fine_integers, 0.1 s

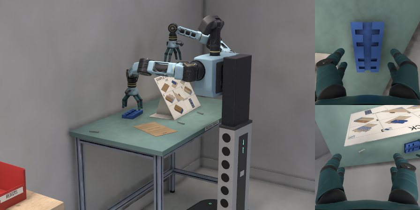R 554 -233 1199, 0 0 -100, 0 100 0, 112, tips 19 -66 131, 19 66 131, -19 66 131, -19 -66 131. L 592 159 925, 0 0 -100, 96 27 0, 102, tips 19 59 131, 19 -59 131, -19 -59 131, -19 59 131. Base. Camera -1389 2265 1684, 62 -74 -25, -77 -64 -1
55439,-23298,119940,-6,-31394,-5,11170,1858,-6589,13114,1857,6570,13121,-1857,6570,13121,-1857,-6573,13120,59237,15902,92483,18921,25076,5,10178,1856,5898,13107,1857,-5900,13110,-1857,-5902,13109,-1857,5911,13105,0,0,0

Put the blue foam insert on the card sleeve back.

55438,-23291,119935,-6,-31404,0,11170,1858,-6583,13116,1857,6567,13123,-1857,6567,13123,-1857,-6567,13123,59256,15884,92198,18920,25072,8,10208,1856,5897,13071,1857,-5935,13140,-1857,-5935,13139,-1857,5943,13136,-14,6,0
